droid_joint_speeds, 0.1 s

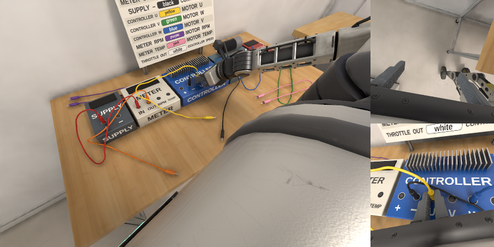R joints 93 96 -125 112 32 -15 52, 435 -442 78, 77 7 -64, 9 -100 0, 11. L joints -24 66 52 127 84 -111 11, 294 429 216, 20 -3 -98, -15 -99 0, 110. Torso joints 475. Base. Head -43 54. Camera 93 -49 478, 43 -39 -81, -68 -73 0

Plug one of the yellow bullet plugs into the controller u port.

[-0.05, -0.01, 0.08, 0.03, 0.14, -0.12, -0.16, 0.78, 0.00, -0.01, 0.01, 0.00, 0.00, -0.01, -0.01, 0.00, 0.000, 0.000, 0.000, 0.00, 0.00, 0.00]
